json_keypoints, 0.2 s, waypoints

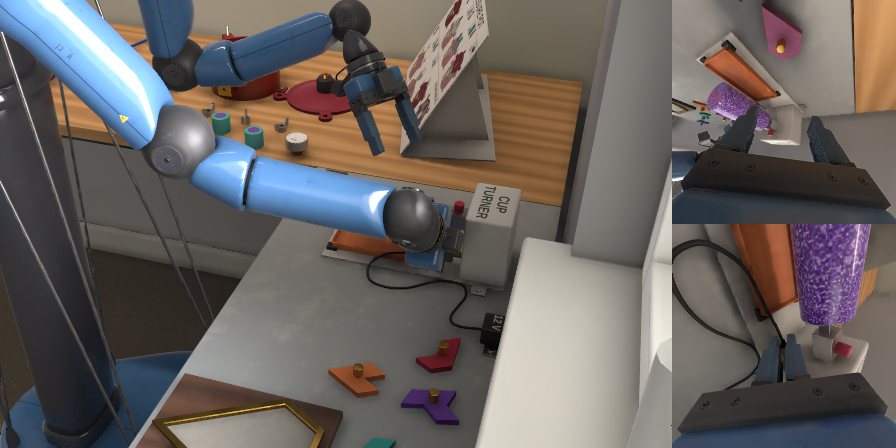R 631 32 50, 13 70 -70, 0 71 70, 11. L 504 207 133, 50 -40 -76, 62 78 0, 70. Base. Camera 789 -1021 820, -25 79 -57, 95 30 0
{"right": {"points": [615.1, -51.7, 134.1, 631.0, 20.9, 38.6, 631.1, 42.9, 60.4]}, "left": {"points": [443.4, 254.9, 225.0, 532.0, 242.1, 133.3, 475.8, 171.4, 133.2]}, "base": [0.0, 0.0, 0.000]}

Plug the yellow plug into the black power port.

{"right": {"points": [624.2, -51.4, 135.4, 645.3, 24.3, 44.1, 645.5, 38.7, 58.4]}, "left": {"points": [448.6, 255.3, 222.4, 536.7, 242.4, 130.2, 480.6, 171.8, 130.6]}, "base": [0.2, 0.0, 0.000]}
